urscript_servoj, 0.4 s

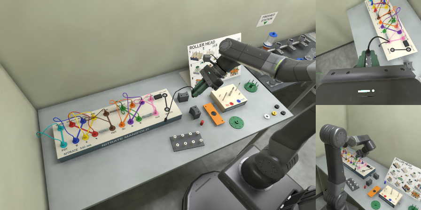R joints 1 13 91 42 71 -74, 466 88 349, 15 64 -76, 88 -43 -18, 14. Torso joints 485. Base. Camera 131 595 1009, 45 -40 -80, -61 -79 5
servoj([0.0141, 0.2202, 1.5940, 0.7378, 1.2440, -1.2843])
rq_move(222)
set_torso([0.485])
set_base([0.000, 0.000, 0.0000])

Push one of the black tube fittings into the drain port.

servoj([-0.1415, 0.2519, 1.6963, 0.9191, 1.0435, -1.5620])
rq_move(255)
